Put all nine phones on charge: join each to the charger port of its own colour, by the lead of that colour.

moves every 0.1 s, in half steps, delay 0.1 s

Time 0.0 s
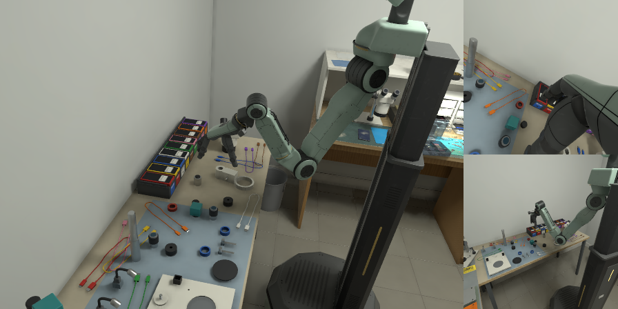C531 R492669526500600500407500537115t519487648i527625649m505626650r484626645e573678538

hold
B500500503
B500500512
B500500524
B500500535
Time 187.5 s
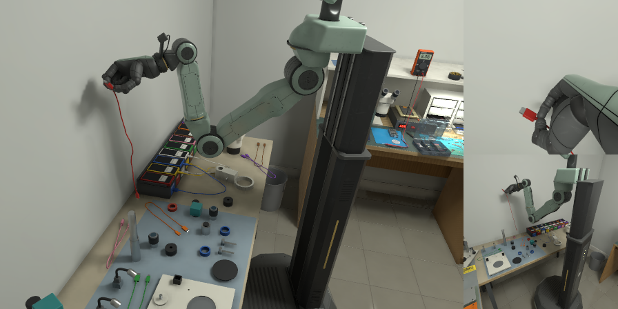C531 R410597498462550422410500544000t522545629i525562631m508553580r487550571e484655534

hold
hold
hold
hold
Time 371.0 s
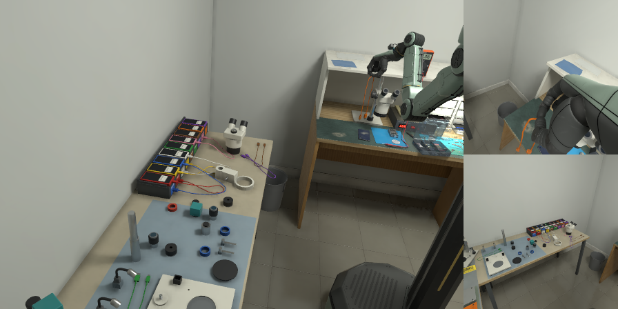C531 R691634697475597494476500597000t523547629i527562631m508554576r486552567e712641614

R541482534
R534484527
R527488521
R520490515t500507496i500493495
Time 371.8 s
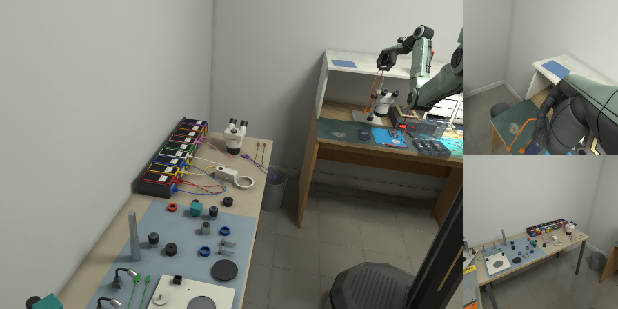C531 R703629706475597494477500597000t523547629i526562631m508554576r486552568e718634619

hold
hold
hold
hold
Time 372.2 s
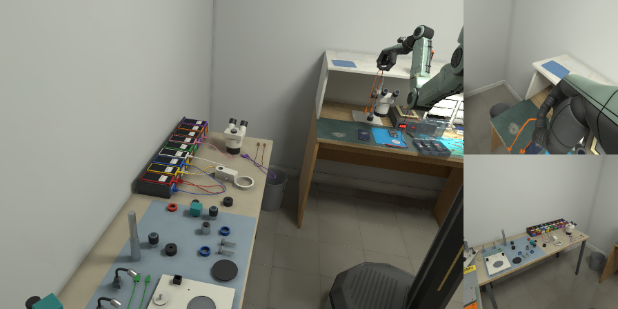C531 R702629706475597495477500597000t523547629i525562631m508554578r487551569e718634619

hold
hold
hold
B505500504
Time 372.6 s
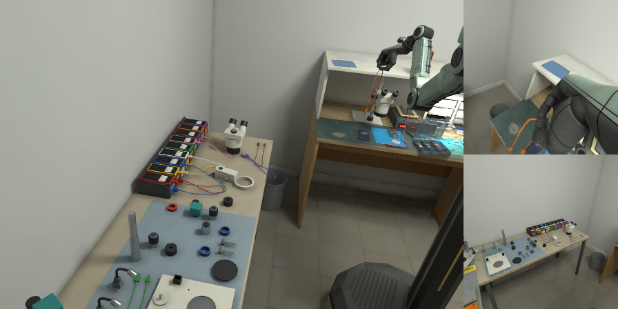C531 R702629706475597495477500597000t523547629i525562631m508554578r487551569e718634619

Rm500499501 B513500512
R496500502498500501500 B521500521
R488502503 B529501528
B537501535
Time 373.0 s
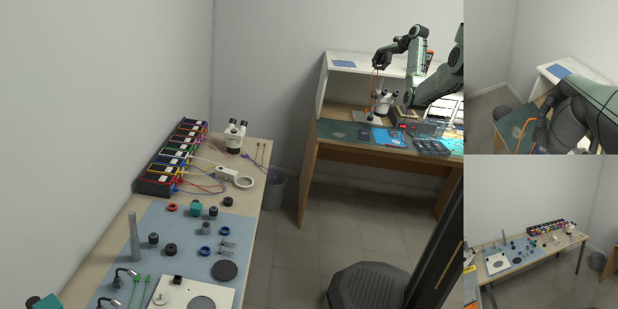C531 R690629708475596493473500596000t523547629i525562631m509553579r487551569e705634624

B544502539
B549502545
R496500499 B553502549
B557503552
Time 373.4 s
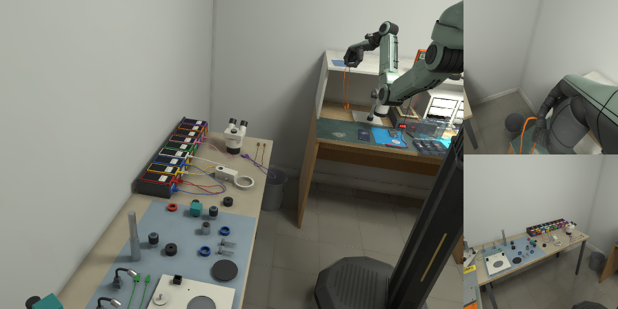C531 R649629712476597489460500592000t523547629i525562631m509553579r487551569e674634630

B559503555
B561503555
B561503556
B560503556
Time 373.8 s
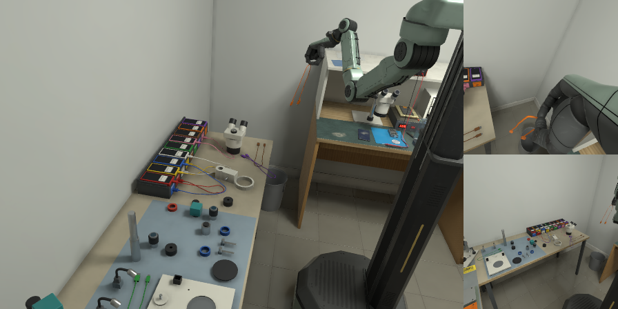C531 R595629709478597485445500584000t523547629i525562631m509553579r487551569e634634633

B557503553
B554503549
B549503545
B544502540
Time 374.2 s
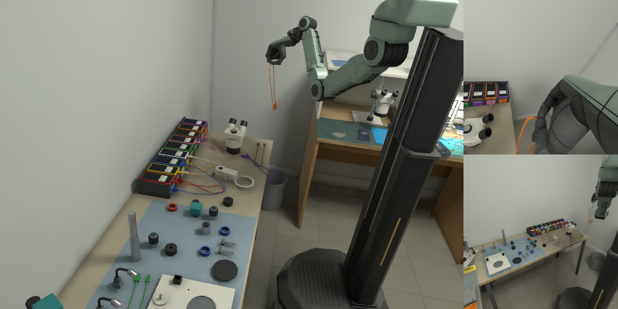C531 R545629697481597482432500574000t523547629i525562631m509553579r487551569e597634629

B538502533
B530501527
R506498501 B522501520
B514501512
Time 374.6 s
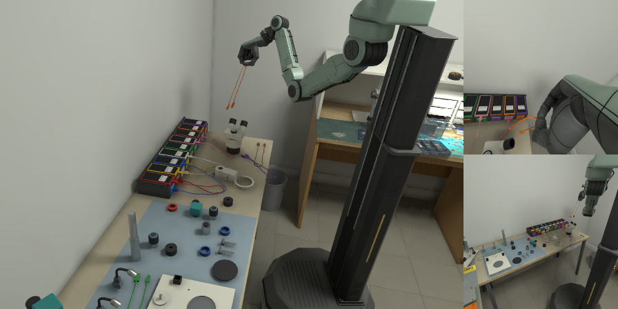C531 R516629686483597481425500567000t523547629i525562631m509553579r487551569e577634624

R508498502 B507501506
B507501501
B515501501
B527501500
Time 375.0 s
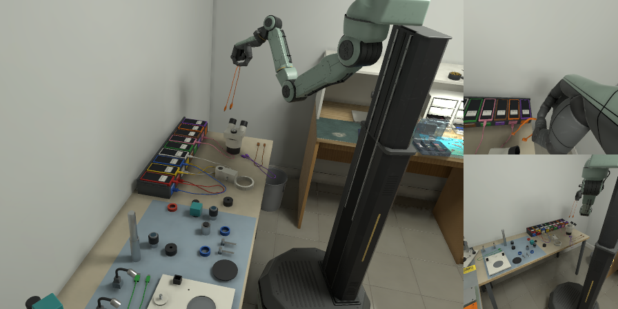C531 R511629685483597480424500565000t523547629i525562631m509553579r487551569e572634623

R488502498 B537500497
B546500495
B552500496
B555500497
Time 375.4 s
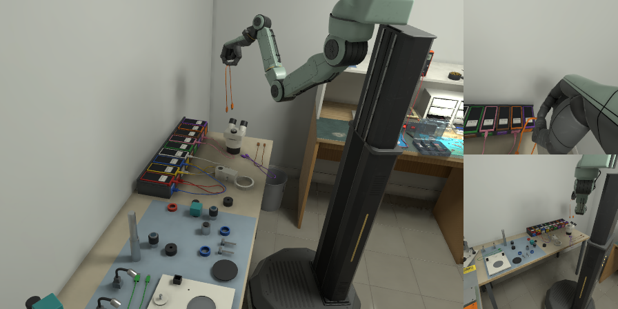C531 R496629683483597480424500565000t523547629i525562631m509553579r487551569e559634622

B554500496
B552500497
B548500497
B540500497
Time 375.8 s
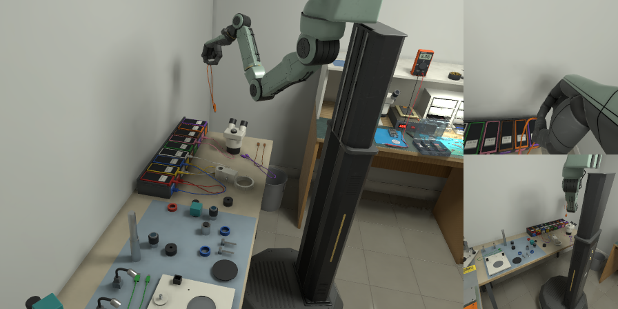C531 R469629682483597480424500565000t523547629i525562631m509553579r487551569e530634621

B530500497
B519500498
hold
hold
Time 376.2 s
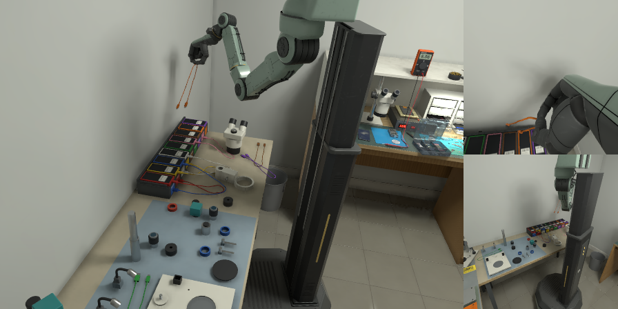C531 R458629682483597480425500566000t523547629i525562631m509553579r487551569e521634620

hold
hold
hold
hold
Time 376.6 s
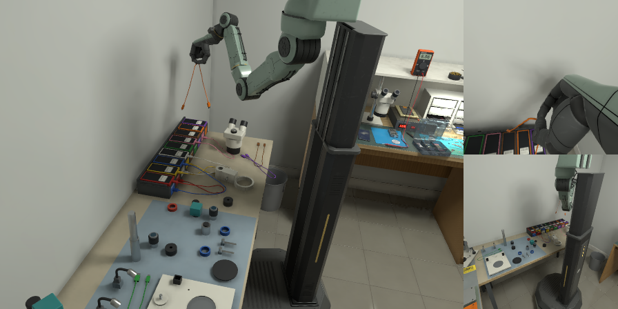C531 R459629682483597480425500566000t523547629i525562631m509553579r487551569e521634620

hold
hold
hold
hold
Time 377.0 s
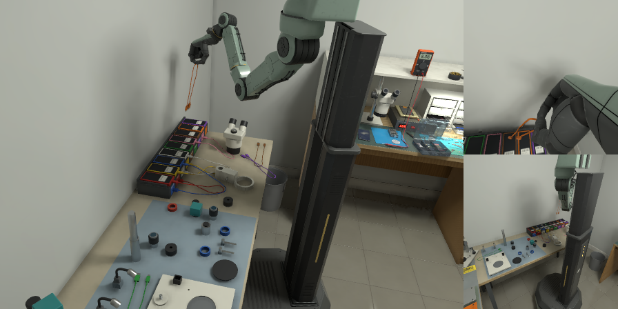C531 R459629681483597480425500566000t523547629i525562631m509553579r487551569e521634620

hold
hold
hold
hold
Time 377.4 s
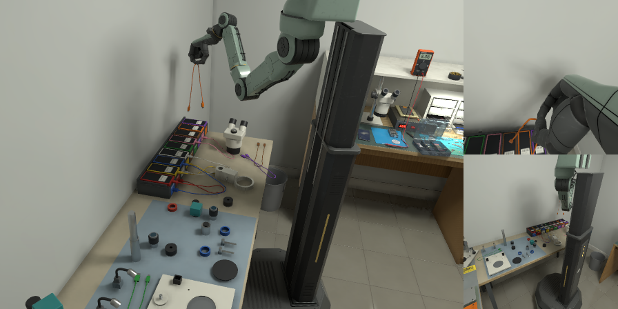C531 R459629681483597480425500566000t523547629i525562631m509553579r487551569e521634620

hold
hold
hold
hold
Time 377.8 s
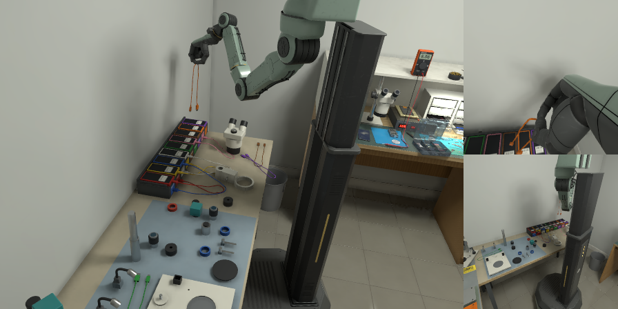C531 R459629681483597480425500566000t523547629i525562631m509553579r487551569e521634620

hold
hold
hold
hold
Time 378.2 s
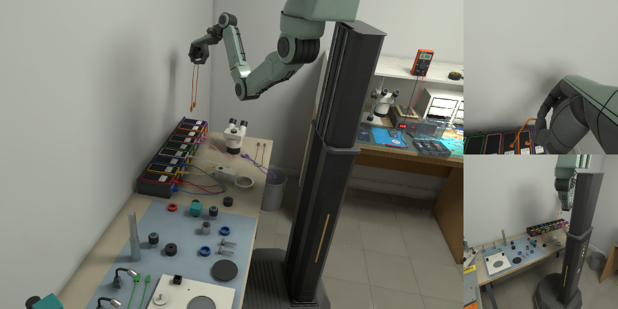C531 R459629681483597480425500566000t523547629i525562631m509553579r487551569e521634620

hold
hold
hold
hold
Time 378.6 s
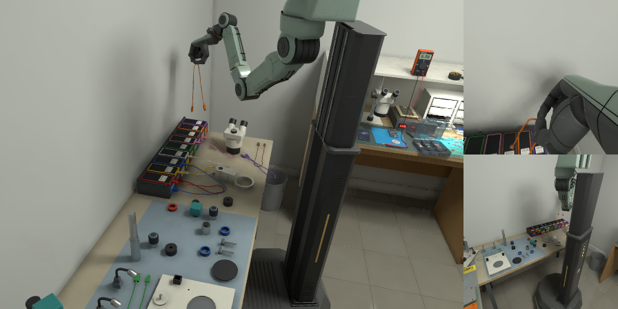C531 R459629681483597480425500566000t523547629i525562631m509553579r487551569e521634620

hold
hold
hold
hold
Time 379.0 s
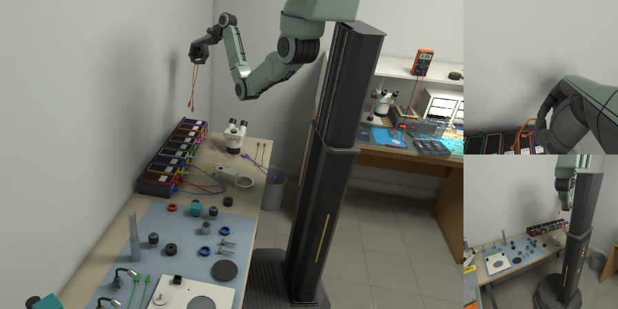C531 R459629681483597480425500566000t523547629i525562631m509553579r487551569e521634620

hold
hold
hold
hold
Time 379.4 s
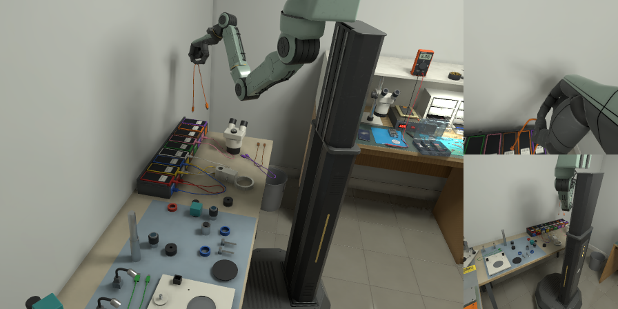C531 R459629681483597480425500566000t523547629i525562631m509553579r487551569e521634620

hold
hold
hold
hold
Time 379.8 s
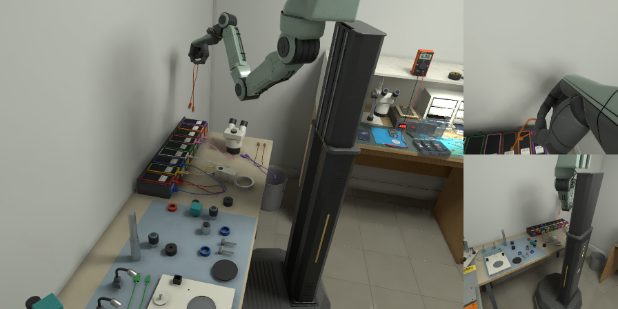C531 R459629681483597480425500566000t523547629i525562631m509553579r487551569e521634620

hold
hold
hold
hold
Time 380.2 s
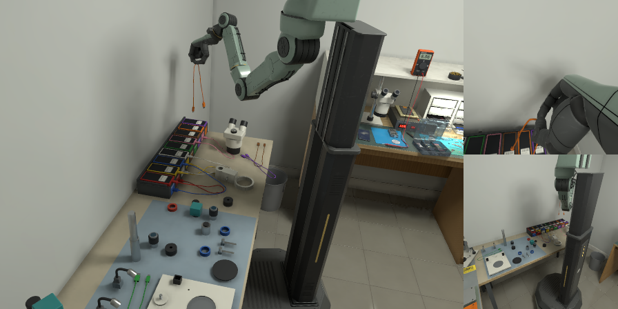C531 R459629681483597480425500566000t523547629i525562631m509553579r487551569e521634620

hold
hold
hold
hold
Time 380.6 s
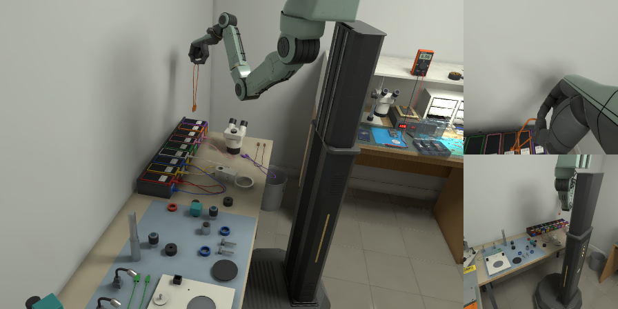C531 R459629681483597480425500566000t523547629i525562631m509553579r487551569e521634620

hold
hold
hold
hold
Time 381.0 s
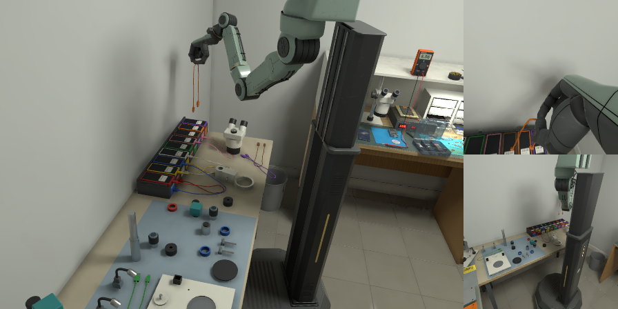C531 R459629681483597480425500566000t523547629i525562631m509553579r487551569e521634620

hold
hold
hold
hold
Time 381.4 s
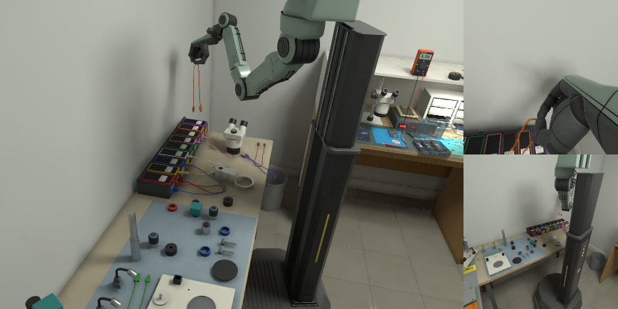C531 R459629681483597480425500566000t523547629i525562631m509553579r487551569e521634620

R500502502500498500500
R497504504
R494508507502494500500
R494514509502492498500
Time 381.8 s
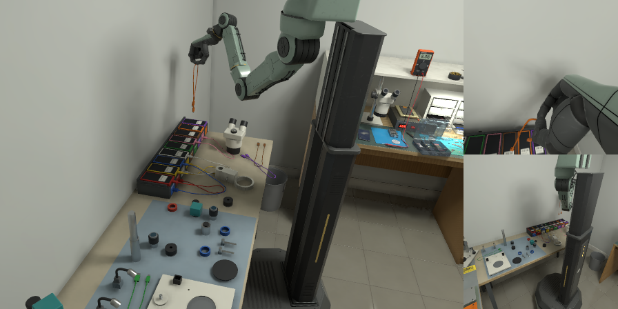C531 R458630682483597480424500565000t523547629i525562631m509553579r487551569e521633620

R491520513502490498500
R489522516502486500500
R487526522502484500500
R487530524502482498500t500505497i501494496m500501499
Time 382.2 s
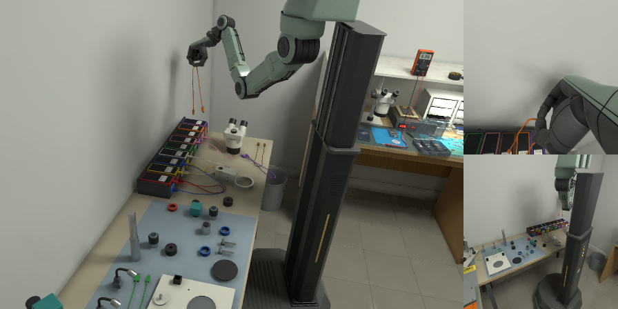C531 R456634685486597480418500557000t523547629i525562631m509553579r487551569e521631622

R482536527504480499500t500506497m500501498r500501499
R480540529504478499500i501493496
R480540531504476499500t501507496i502492495m500500498r500501498
R481538531506476499500t501508496
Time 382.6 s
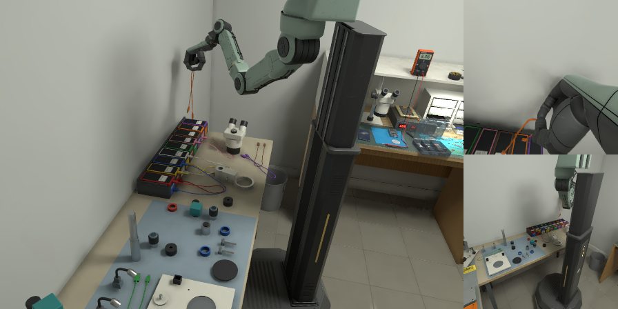C531 R452643691491598480409500543000t523547629i525562631m509554577r486552569e519626626

R484536527506480499500
R485532523504482499500
R486526520504484499500
R488522518504486501500
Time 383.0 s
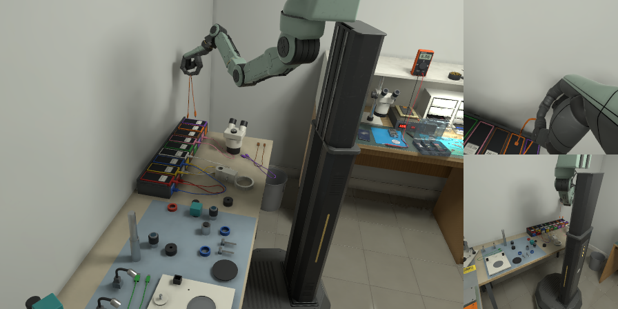C531 R449650698495598482404500527000t523547629i527562631m509554576r486552567e517618630

R491518514502490500500
R494512511502492500500
R496508507
R498506502502498500500
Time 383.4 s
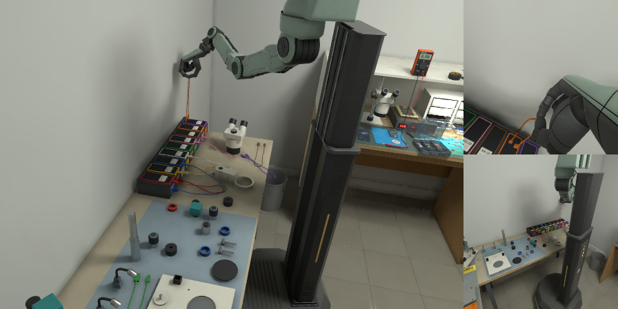C531 R447654701496598483402500520000t523547629i527562631m509554576r486552567e516613633

Rt500506497i500494496
R500498500t499504498i499496497
Rm500500501r500499501
Rm500500502r500499502
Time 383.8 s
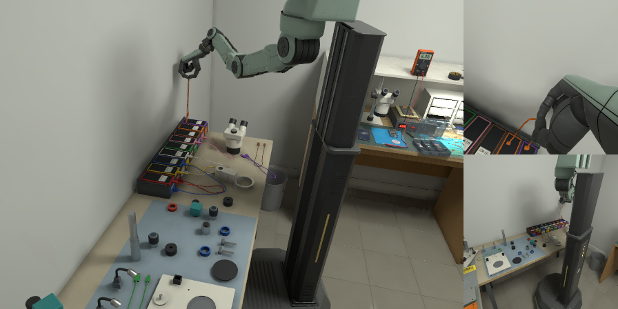C531 R447655701496599483402500519000t523547629i525562631m509554576r486552567e516613633

Ri501495497
hold
Rm500500501
hold
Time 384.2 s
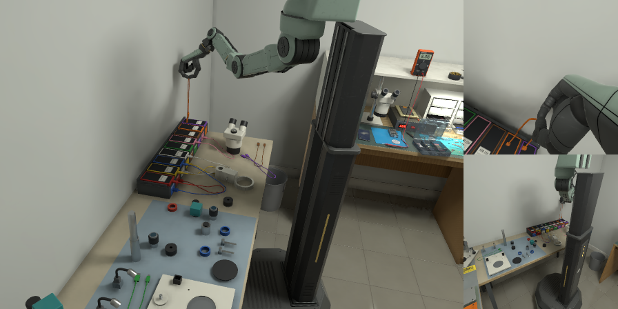C531 R447655701496599483402500519000t523547629i525562631m509554578r486551569e516613633

hold
Rr500500501
hold
hold
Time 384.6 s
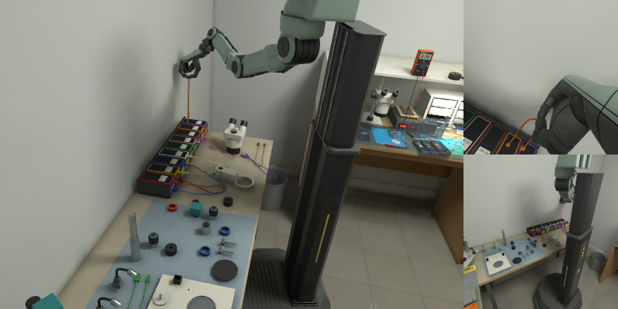C531 R447655701496599483402500519000t523547629i525562631m509553578r486551570e516613633

hold
hold
hold
hold
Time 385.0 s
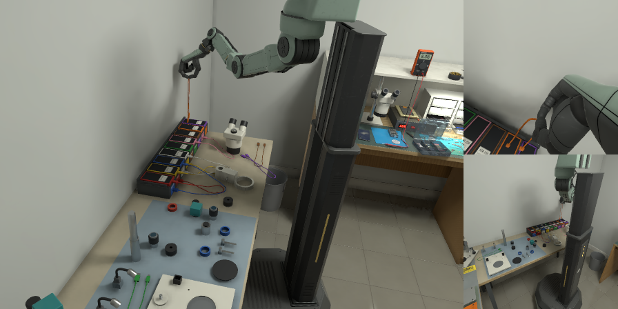C531 R447655701496599483402500519000t523547629i525562631m509553578r486551570e516613633

hold
hold
hold
hold
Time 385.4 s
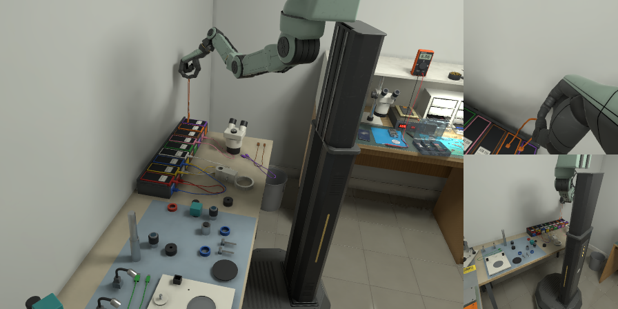C531 R447655701496599483402500519000t523547629i525562631m509553578r486551570e516613633

hold
R500502500
R503514496
R505528495
R512540492
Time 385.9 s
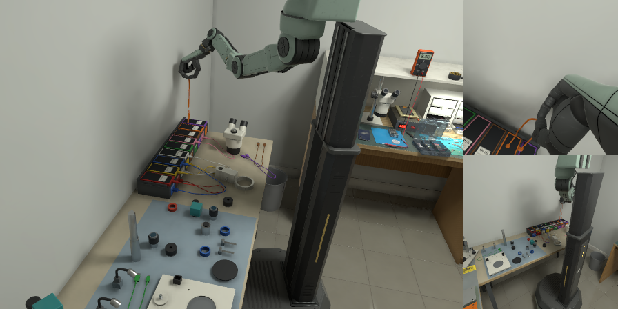C531 R447657700496599483402500519000t523547629i525562631m509553578r486551570e516614632

R520546490
R535548491
R547548491
R553550490
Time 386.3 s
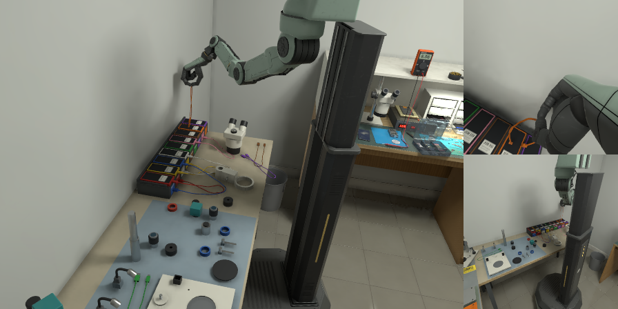C531 R453667699496599483402500520000t523547629i525562631m509553578r486551570e521623629

R553552490
R555556493
R556558493
R560560496
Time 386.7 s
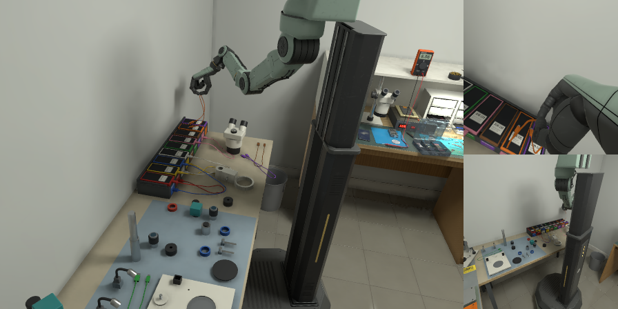C531 R465679697496599483402500520000t523547629i525562631m509553578r486551570e528632625

R562562498
R562564498
R560562498
R555562499
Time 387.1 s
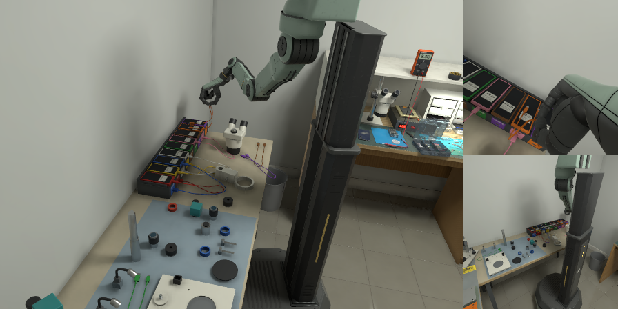C531 R479693696496598483402499519000t523547629i525562631m509553578r486551570e535637622

R553560502
R548560504
R544558503
R542556504r500500499
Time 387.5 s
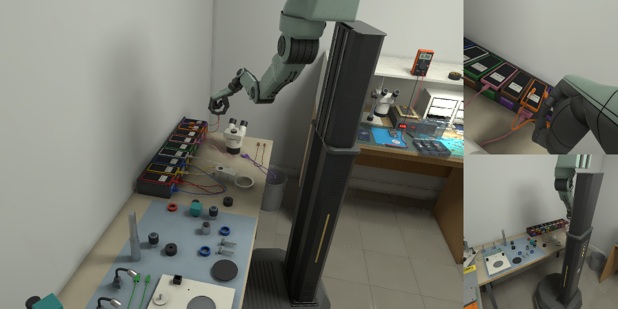C531 R490707697496598483402499519000t523547629i525562631m509553578r486551570e541638623

R542554504
R534546503
R526534503t500505497i501494496m500500499
R514518501t500506497r500500499
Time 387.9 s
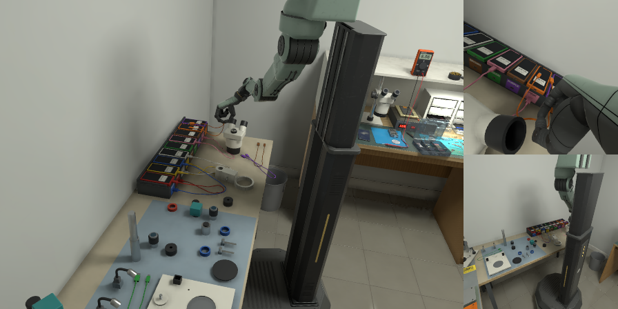C531 R498718698496598483402500519000t523547629i525562631m509553578r486551569e544634627

Rt500504498i501495497
hold
Rr500500501
Rm500500501
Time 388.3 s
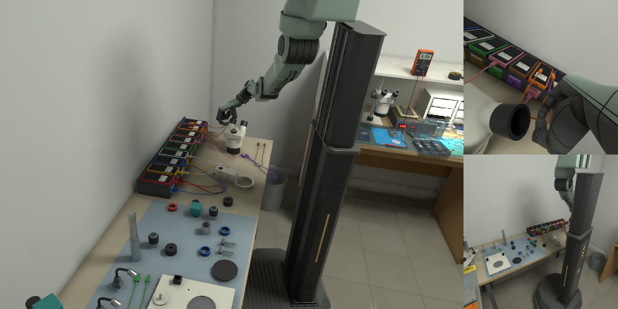C531 R499719698496599483402500519000t523547629i525562631m509553577r487551568e544634627

R500510500e497506504
R500526500e499522504
R498540500e499532506
R498546500e498530508
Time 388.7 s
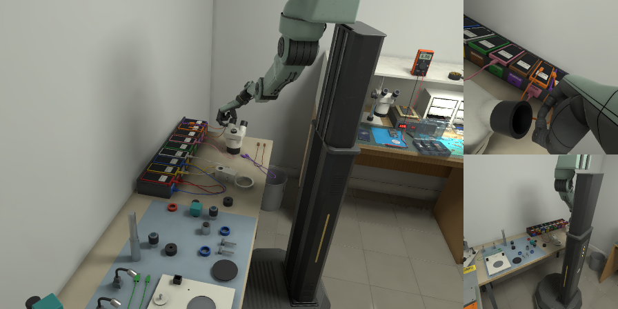C531 R500722698496599483402500519000t523547629i525562631m509553578r486551570e544636627

R500542502e499528506
R502536500e500536502
R500524500e502548492
R500510500e500536490
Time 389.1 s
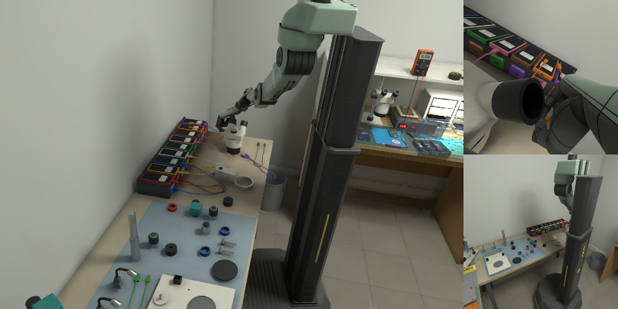C531 R499732698496598483402500519000t523547629i525562631m509553578r486551570e544646627

Re499514496
hold
hold
hold
